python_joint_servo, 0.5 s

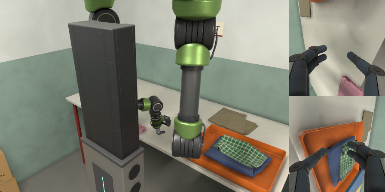R joints -30 -20 102 -2 -78 30, 397 -99 927, 71 1 -71, 71 1 71, 46, tips 0 -32 145, 12 31 147, -12 31 147. L joints -29 -20 102 -3 -78 30, 396 105 927, 71 1 -71, -71 -1 -71, 46, tips 0 32 145, 12 -31 146, -12 -31 147. Torso joints 843. Base. Camera -561 -578 1704, 67 60 -43, 66 -75 -2
right.servo_j([-0.528, -0.347, 1.780, -0.043, -1.358, 0.526])
right.gripper.move(0.046)
right.move_thumb(0.000, -0.032, 0.145)
right.move_index(0.012, 0.031, 0.147)
right.move_middle(-0.012, 0.031, 0.147)
left.servo_j([-0.512, -0.356, 1.788, -0.048, -1.358, 0.531])
left.gripper.move(0.046)
left.move_thumb(0.000, 0.032, 0.145)
left.move_index(0.012, -0.031, 0.146)
left.move_middle(-0.012, -0.031, 0.147)
torso.move(0.843)
base.move(0.000, 0.000, 0.000)

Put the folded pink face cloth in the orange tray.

right.servo_j([-0.529, -0.347, 1.780, -0.044, -1.359, 0.527])
right.move_middle(-0.012, 0.030, 0.147)
left.servo_j([-0.511, -0.356, 1.788, -0.047, -1.358, 0.531])
base.move(-0.040, 0.151, -0.001)
